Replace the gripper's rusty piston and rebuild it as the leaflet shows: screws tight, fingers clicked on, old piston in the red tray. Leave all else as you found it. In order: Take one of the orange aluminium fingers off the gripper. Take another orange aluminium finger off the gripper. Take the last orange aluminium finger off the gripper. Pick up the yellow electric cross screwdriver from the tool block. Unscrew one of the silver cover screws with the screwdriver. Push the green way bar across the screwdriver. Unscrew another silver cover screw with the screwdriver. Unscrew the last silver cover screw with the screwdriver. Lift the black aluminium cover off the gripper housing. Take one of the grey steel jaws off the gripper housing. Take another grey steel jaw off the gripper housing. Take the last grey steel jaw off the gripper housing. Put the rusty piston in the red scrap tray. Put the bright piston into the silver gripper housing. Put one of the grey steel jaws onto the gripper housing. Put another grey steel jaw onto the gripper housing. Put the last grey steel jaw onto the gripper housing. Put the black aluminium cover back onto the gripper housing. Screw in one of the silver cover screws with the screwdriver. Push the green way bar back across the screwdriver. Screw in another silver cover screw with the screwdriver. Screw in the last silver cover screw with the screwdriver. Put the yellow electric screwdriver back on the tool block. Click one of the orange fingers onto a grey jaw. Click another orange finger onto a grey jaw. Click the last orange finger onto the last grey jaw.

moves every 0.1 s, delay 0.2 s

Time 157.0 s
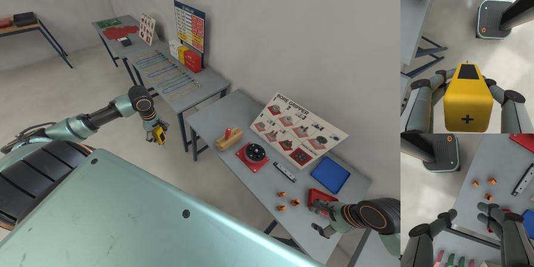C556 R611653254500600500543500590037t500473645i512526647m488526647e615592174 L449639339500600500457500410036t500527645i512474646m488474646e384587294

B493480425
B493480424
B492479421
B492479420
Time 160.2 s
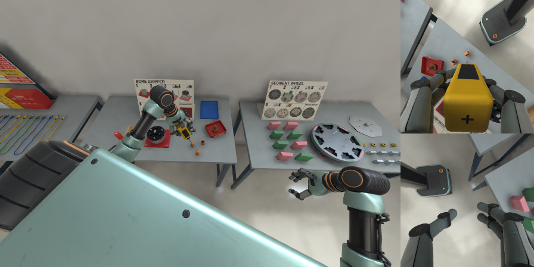C556 R599652290478595520550493586037t500473645i512526647m488526647e589624207 L485643350529596500414526456036t500527645i512474646m488474646e428623291

R483498552509503510500 L552505516506528495500
R483498552509503510500 L553505516506527496500
R483498552509503510500 L553504517505527498500
R483498550508502510500 L552504516504526499500
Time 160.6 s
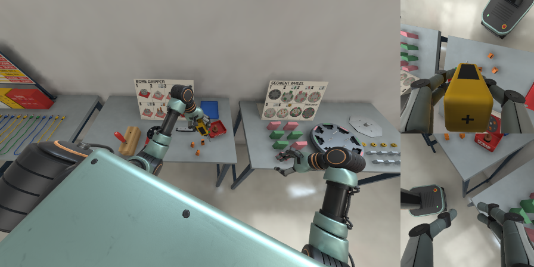C556 R591651314465588533555490583037t500473645i512526647m488526647e580626225 L509647358536593494407536497036t500527645i512474646m488474646e455623295

R482497550508502510500 L552504516503526498500
R483497549508503510500 L550504516503525498500
R484498548508503509500 L548504516505524495500
R483499547508503509500 L545503514506523492500
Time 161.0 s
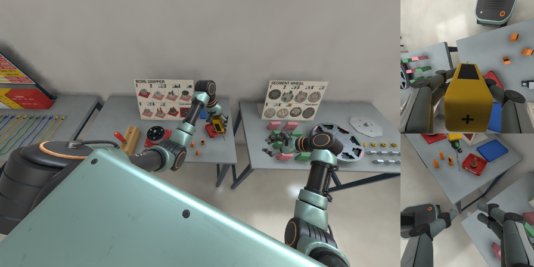C556 R583651337454577544559490580037t500473645i512526647m488526647e576622241 L531650365534593484414537534036t500527645i512474646m488474646e476612305

R479503543507502507500 L535502511505518492500
R476508536505502504500 L521500507504511494500
R475510528 L509499503503505496500
R478510519
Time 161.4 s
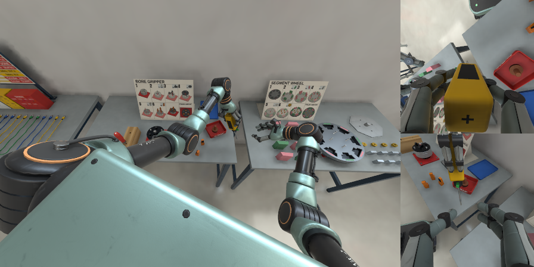C556 R574652356447567552562489578037t500473645i512526647m488526647e572617253 L547652370537590480431542559036t500527645i512474646m488474646e484601312

R487505509
R496501501500500500500 L498498499500500500500
hold
hold
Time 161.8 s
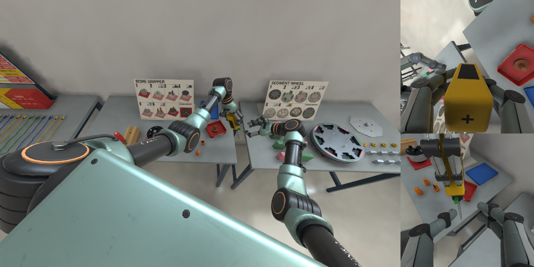C556 R569655362447567552563489577037t500473645i512526647m488526647e569614257 L549652370539590480432542560036t500527645i512474646m488474646e485600313

hold
hold
R498498498
L498497498
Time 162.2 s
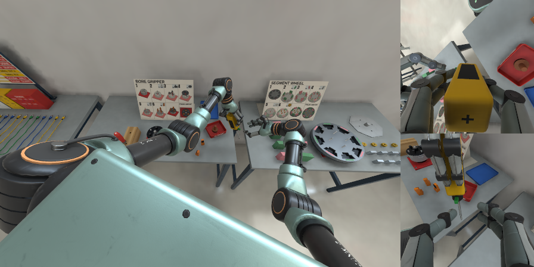C556 R569656362447567552563489577037t500473645i512526647m488526647e569614257 L548652370538590480432542560036t500527645i512474646m488474646e484600313

hold
L499497499
hold
hold
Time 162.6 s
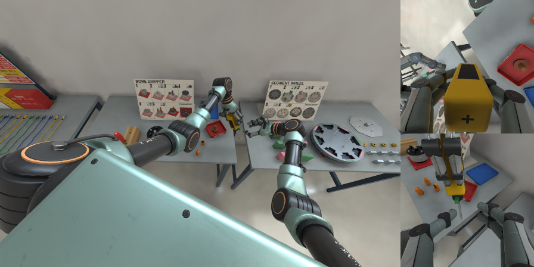C556 R569656362447567552563489577037t500473645i512526647m488526647e569614257 L548652370538590480432542560036t500527645i512474646m488474646e485600313

R494501505500500499500
R490503511
R489503510500500499500
R491503507
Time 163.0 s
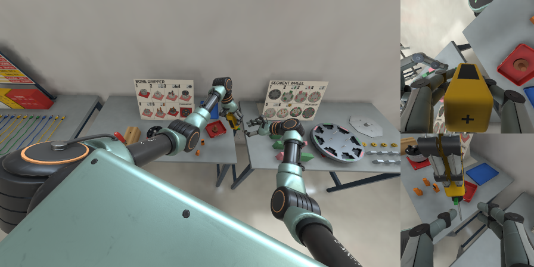C556 R567657365448567552562489577037t500473645i512526647m488526647e568613260 L548651371538590480432542560036t500527645i512474646m488474646e484600313

R492503505
R493502503500500500500
hold
hold
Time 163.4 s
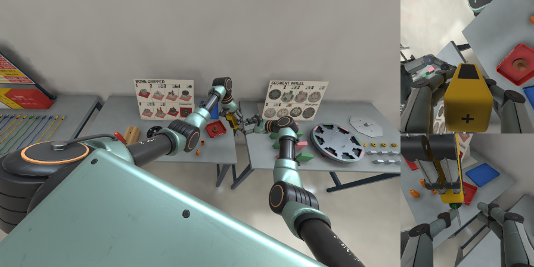C556 R563659367448568552562489578037t500472645i512526647m488526647e567611262 L548652370538590480432542560036t500527645i512474646m488474646e485600313

R500498499
hold
R501498498 L497498498
R506494493 L490497499500500501500
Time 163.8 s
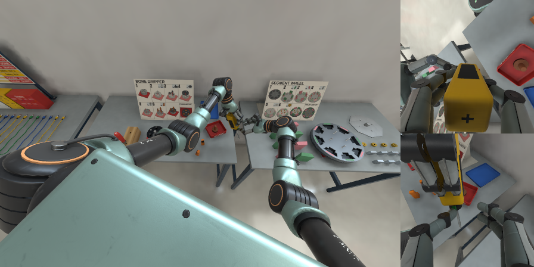C556 R563658368448568552562489578037t500472645i512526647m488526647e567611262 L548651370538590480432542560036t500527645i512474646m488474646e485600313

R514490486 L481496500500499502500
R522485478 L468495501501498503500
R526482473 L455495502502497505500
R519487475499499498500 L447494503502497506500
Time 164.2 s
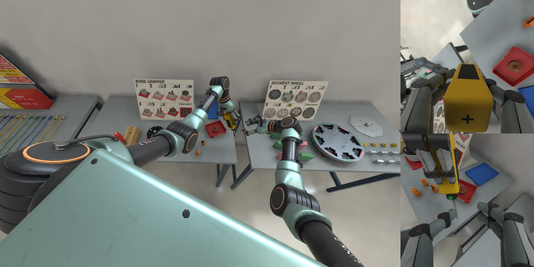C556 R569655362448568552562489577037t500472645i512526647m488526647e569614258 L540651371536591481430540559036t500527645i512474646m488474646e480604312

R511495477498499497500 L444494504501497506500
R508499470496499495500 L443494505501497506500
R512499460494498493500 L443494505501497507500
R515499452493498492500 L444494504501497507500
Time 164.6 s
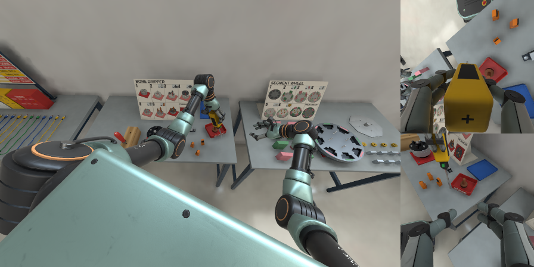C556 R576652351451572549561488578037t500472645i512526647m488526647e571618250 L517649374529595485424532556036t500527645i512474646m488474646e467611311

R516499448493498491500 L445494503502497506500
R516499448493497491500 L445494503505497503500
R517499447493497491500 L443494503507497501500
R516499449493498491500 L445494504505497502500
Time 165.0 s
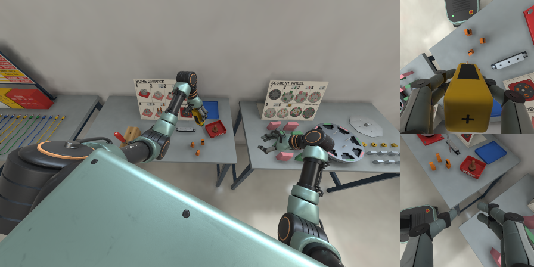C556 R583652330460582540557488581037t500472645i512526647m488526647e573624237 L492647376522597491419523554036t500527645i512474646m488474646e450614311

R516500449492498491500 L445494504502496505500
R517500449492497491500 L445494505501496508500
R517500449492497492500 L447495504500497509500
R517500448492498492500 L447494504499497509500
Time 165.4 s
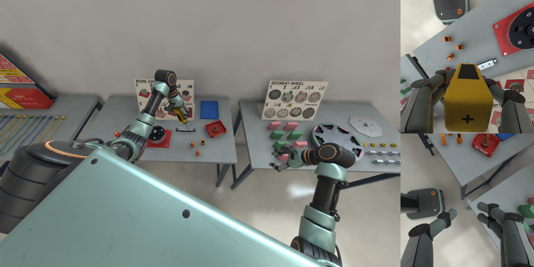C556 R591652308471591529553489584037t500472645i512526647m488526647e579627222 L468646379516599497415515550036t500527645i512474646m488474646e431612310

R518500448492498492500 L446494504499496509500
R517499448492497492500 L447494503500496508500
R517499447492497492500 L451494503502497507500
R516500448492497492500 L464495502502498505500
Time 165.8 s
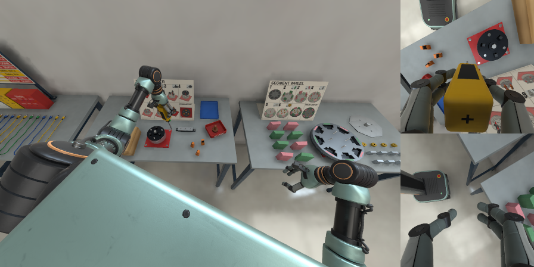C556 R599652285482597517549493587037t500472645i512526647m488526647e589624203 L444644381503600496411505545036t500527645i512474646m488474646e416606310

R517501449492498492500 L477496501
R517500452493498492500 L489497500
R516500455493498493500
R511500466495498495500 L501498498501500501500
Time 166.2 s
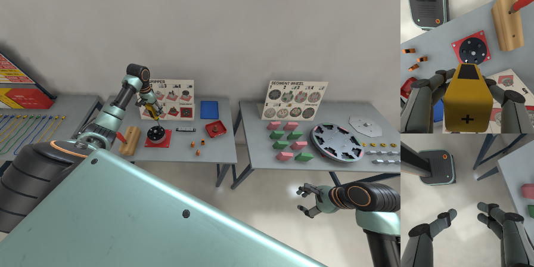C556 R606653263494600506545497589037t500472645i512526647m488526647e605608182 L432643383499600498410500544036t500527645i512474646m488474646e409601310

R507500477497499497500
R503499488 L500498499
hold
R500499499500500500500 Lt500473489i500520493m500518495
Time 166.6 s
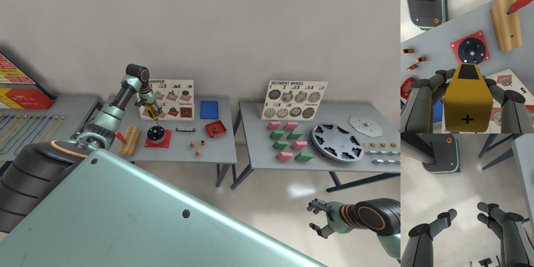C556 R609653253500600501543500590037t500472645i512526647m488526647e615590173 L432643383498600499410499544036t500527645i512474646m488474646e409602310

hold
hold
hold
hold
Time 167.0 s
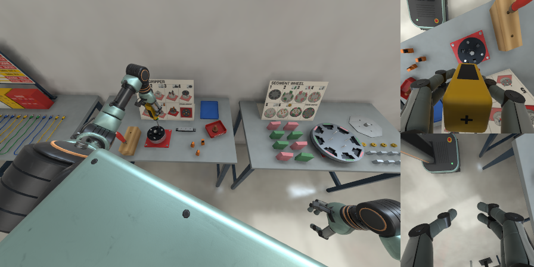C556 R610653253500600500543500590037t500472645i512526647m488526647e615590173 L432643383498600499410499544036t500526645i512474646m488473646e409602310

R501500497 L501498498
hold
hold
R500499499
hold
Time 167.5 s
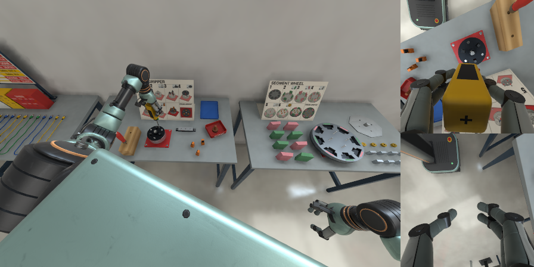C556 R610653253500600500543500590037t500472645i512526647m488526647e616589173 L433643383498600499410499544036t500526645i512474646m488473646e409602310

L502498499
L508500500
L509504501
L504509500
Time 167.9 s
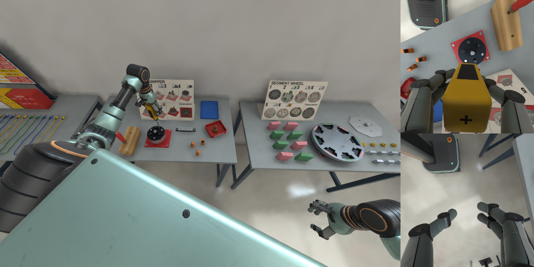C556 R610653253500600500543500590037t500472645i512526647m488526647e616590173 L434643383498600499410499544036t500526645i512474646m488473646e411603310

L501509499
hold
L499499498
hold
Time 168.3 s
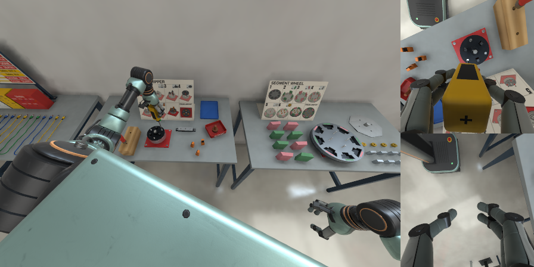C556 R610653253500600500543500590037t500472645i512526647m488526647e615590173 L435647383498600499410499544036t500526645i512474646m488473646e412604309

R500499498
L500500499
L500502499
L500505499
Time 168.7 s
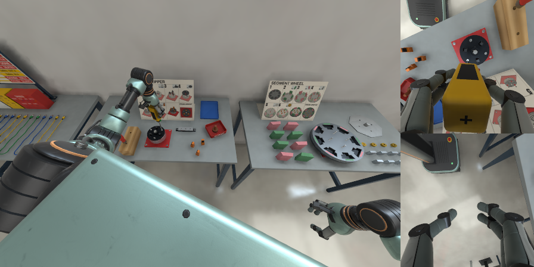C556 R610653253500600500543500590037t500472645i512526647m488526647e616590173 L435648383498600499410499544036t500526645i512474646m488473646e413605310

L500509499
L500509499
L499510498
hold
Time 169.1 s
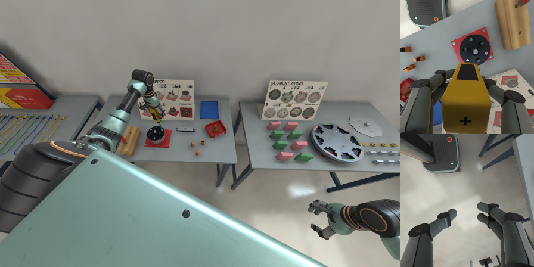C556 R610653253500600501543500590037t500472645i512526647m488526647e615590174 L436650384498600499410499544036t500526645i512473646m488473646e413605310

Lt500475490m500520494
hold
hold
hold
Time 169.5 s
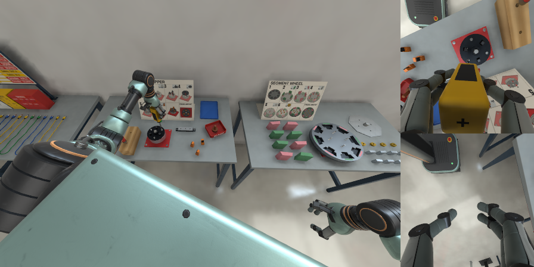C556 R610653253499600501543500590037t500472645i512526647m488526647e615590175 L435650385498600500410499544036t500525644i512473646m488472646e413606311

hold
L498509498
hold
hold
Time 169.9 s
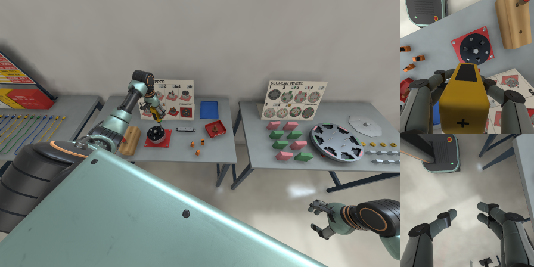C556 R610653253499600501543500590037t500472645i512526647m488526647e615590174 L435650385498600500410499544036t500525644i512473646m488472646e413606311

L497509498
hold
hold
L498509499
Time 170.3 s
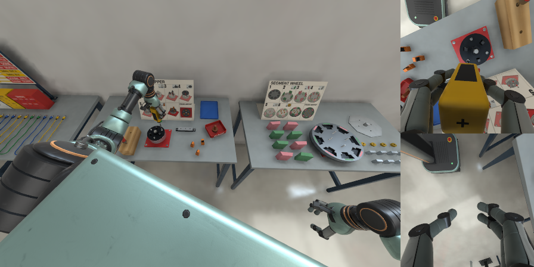C556 R610653253499600501543500590037t500472645i512526647m488526647e615590174 L435651385498600500410499544036t500525644i512473646m488472646e413606310

L498508499
hold
L497509498
hold
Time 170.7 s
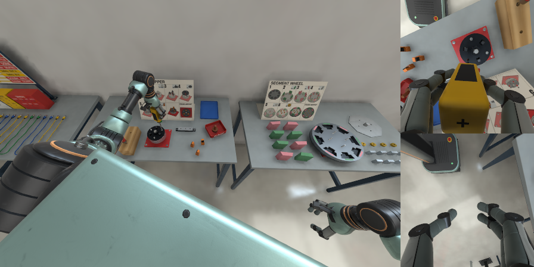C556 R610653253499600501543500590037t500472645i512526647m488526647e615590174 L436651385498600499410499544036t500525644i512473646m488472646e413606310

hold
L498509499
L498509499
hold
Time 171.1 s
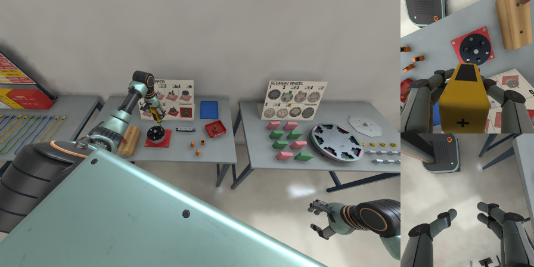C556 R610653253499600501543500590037t500472645i512526647m488526647e615590174 L435651385498600500410499544036t500525644i512473646m488472646e413606310

hold
L498509498
L498509499499500499500
hold
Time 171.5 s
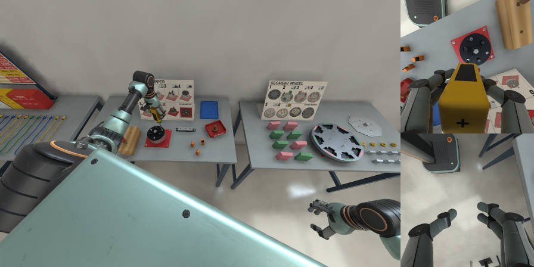C556 R610653253499600501543500590037t500472645i512526647m488526647e615590174 L435651384498600499410499543036t500525644i512471646m488473646e413606310

L498509500
L498509500
hold
hold
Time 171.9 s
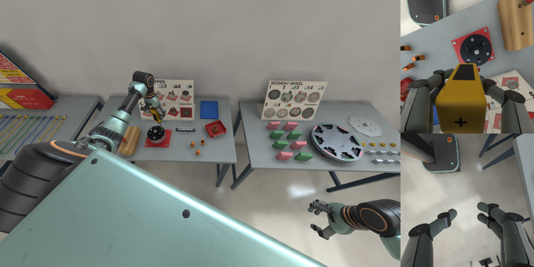C556 R610653254499600501543500590037t500472645i512526647m488526647e615590175 L435651385499600499409499542036t500525644i512471646m488473646e413606310

hold
L498508499499496500500
L498505499499491500500
L498499499499494500500
L498493499
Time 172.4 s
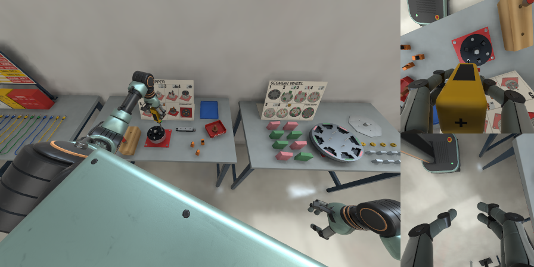C556 R610653253499600501543500590037t500472645i512526647m488526647e615590174 L435651385499600499407499537036t500525644i512472646m488472646e413606310

L498486499
L498479497
L495482490
L490488482
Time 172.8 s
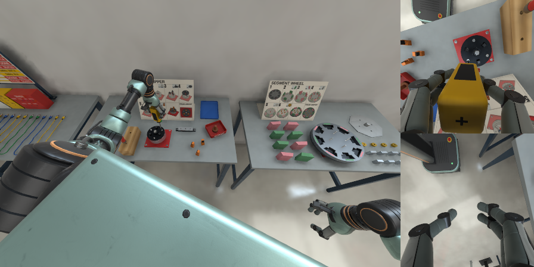C556 R610653253500600500543500590037t500472645i512526647m488526647e616589173 L435648383499600498406500534036t500525644i512472646m488472646e412604309

L481493471500500499500
L475495465
L479498469500500498500
L486501477
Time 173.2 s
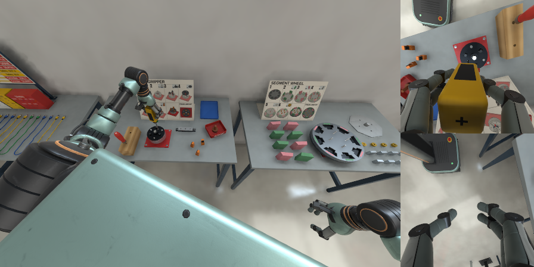C556 R610653253499600500543500590037t500472645i512526647m488526647e615589173 L429644375499600499406500534036t500525644i512472646m488472646e394595302

L494507487
L500511496
L501507499
L500501499
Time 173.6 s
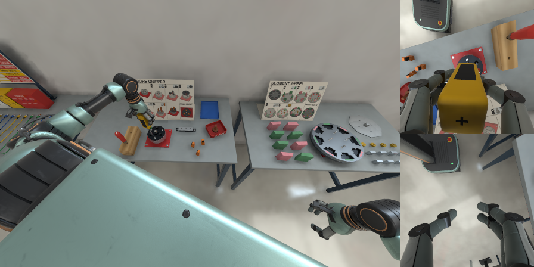C556 R610653253500600500543500590037t500472645i512526647m488526647e616590174 L425646367501600499406501534036t500525644i512472646m488472646e387587298

hold
hold
hold
hold
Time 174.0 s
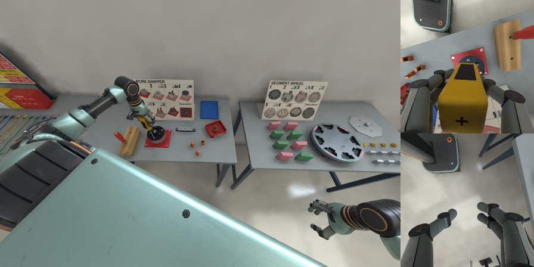C556 R610653253500600500543500590037t500472645i512526647m488526647e616590173 L425648367501600498406501534036t500525644i512472646m488472646e386587297

L501497501
L502497502
hold
hold
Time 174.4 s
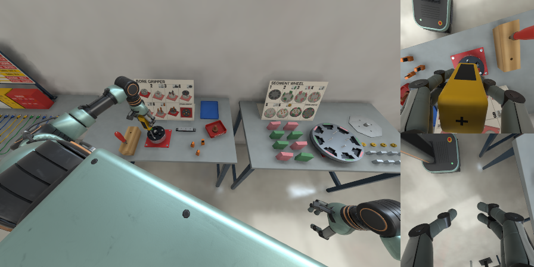C556 R610653253500600500543500590037t500472645i512526647m488526647e616590173 L425648367501600498406501534036t500525644i512472646m488472646e387588298

hold
hold
hold
L501499499
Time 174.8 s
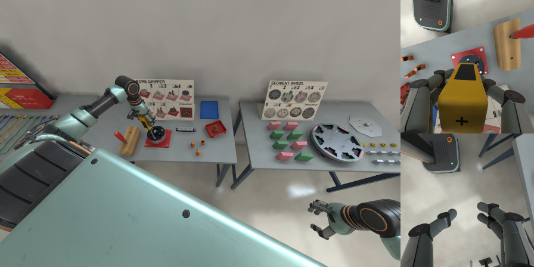C556 R610653253500600500543500590037t500472645i512526647m488526647e616590173 L425648368501600498406501534036t500525644i512472646m488472646e387588298

L501502499
L500506498
L500509498
L500509498
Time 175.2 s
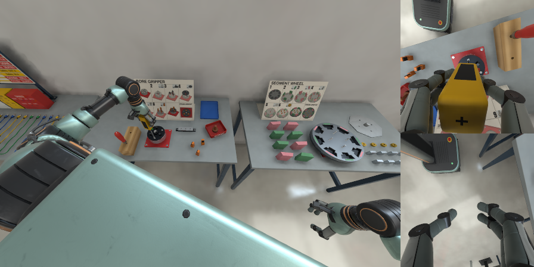C556 R610653253500600500543500590037t500472645i512526647m488526647e616590173 L425649368501600498406501534036t500525644i512472646m488472646e388590298

L499510498
L499509499
L498508500
hold
